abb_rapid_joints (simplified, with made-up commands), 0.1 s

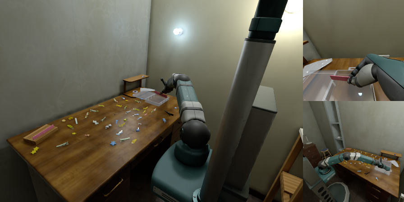R joints 55 65 51 14 66, 573 -664 808, 72 -6 -69, -21 -97 -14, 0, tips 14 39 125, 17 52 126, 5 41 64. Torso joints 484. Base. Camera -67 573 1342, 47 -79 -41, -84 -54 8
MoveAbsJ [54.8,64.7,51.2,13.6,66.3], v10, fine, tool0;
g_MoveTo 0.0;
Set_thumb [14.1,39.3,124.9];
Set_index [16.6,52.1,125.8];
Set_middle [5.2,40.6,63.9];
Set_torso [484.4];
Set_base [0.0,0.0,0.0];

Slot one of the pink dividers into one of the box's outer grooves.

MoveAbsJ [54.8,64.5,51.8,12.8,64.8], v40, fine, tool0;
Set_thumb [15.0,43.3,123.9];
Set_index [17.0,49.1,125.1];
Set_middle [5.2,40.3,64.5];
